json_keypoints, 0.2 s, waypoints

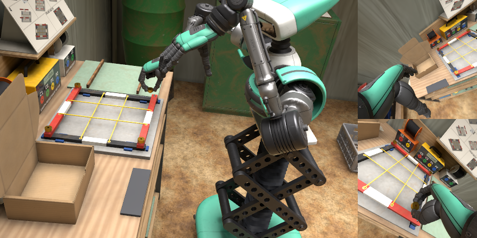R 492 -109 972, 0 -1 -100, 99 -14 0, 17, tips 15 31 124, 23 64 125, 6 64 125, -10 43 56, -22 41 51. L 413 323 1268, 0 0 -100, -100 0 0, 96, tips 15 12 123, 21 -106 124, 4 -106 125, -13 -107 122, -28 -104 102. Base. Camera 519 1203 1701, -10 -83 -55, -99 6 9
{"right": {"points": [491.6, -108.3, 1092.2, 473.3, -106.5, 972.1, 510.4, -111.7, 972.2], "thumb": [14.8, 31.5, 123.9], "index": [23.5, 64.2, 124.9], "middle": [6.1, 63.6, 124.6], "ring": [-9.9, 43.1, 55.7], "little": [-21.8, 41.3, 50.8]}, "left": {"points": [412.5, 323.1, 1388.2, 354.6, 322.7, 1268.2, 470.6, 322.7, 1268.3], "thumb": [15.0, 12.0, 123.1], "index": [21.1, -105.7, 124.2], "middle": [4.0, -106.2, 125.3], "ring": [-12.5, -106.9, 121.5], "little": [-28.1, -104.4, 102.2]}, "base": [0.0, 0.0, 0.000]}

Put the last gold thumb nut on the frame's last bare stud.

{"right": {"points": [481.4, -141.3, 1089.8, 470.5, -141.9, 969.8, 492.9, -142.1, 969.9], "thumb": [14.8, 41.5, 120.9], "index": [22.6, 58.2, 123.2], "middle": [6.4, 58.7, 122.9], "ring": [-10.1, 43.4, 55.5], "little": [-21.7, 42.1, 50.8]}, "left": {"points": [412.6, 323.4, 1388.1, 354.8, 323.1, 1268.0, 470.8, 323.1, 1268.2]}, "base": [-0.1, 0.2, 0.000]}
